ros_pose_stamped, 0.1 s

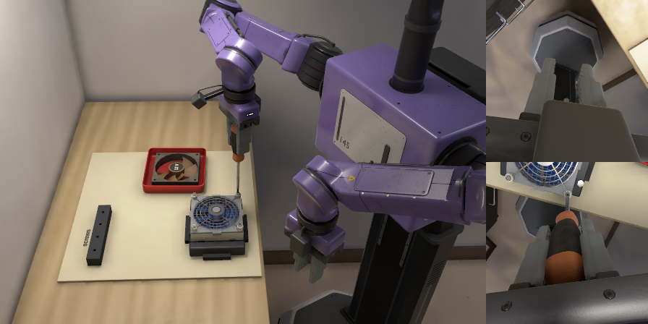R 333 -180 232, -1 1 -100, -1 -100 -1, 30. L 371 155 183, 0 0 -100, 24 -97 0, 26. Camera 793 625 948, -39 -66 -64, -87 49 2
right_pose: {position: {x: 0.3332, y: -0.1797, z: 0.2319}, orientation: {x: -1.000, y: 0.003, z: 0.004, w: 0.005}}
right_gripper: {position: 0.0297}
left_pose: {position: {x: 0.3712, y: 0.1552, z: 0.1835}, orientation: {x: 0.993, y: 0.120, z: 0.001, w: 0.000}}
left_gripper: {position: 0.0260}

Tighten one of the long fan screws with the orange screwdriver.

right_pose: {position: {x: 0.3327, y: -0.1798, z: 0.2261}, orientation: {x: -0.993, y: 0.122, z: 0.003, w: 0.005}}
right_gripper: {position: 0.0202}
left_pose: {position: {x: 0.3710, y: 0.1554, z: 0.1835}, orientation: {x: 0.993, y: 0.121, z: 0.001, w: 0.000}}
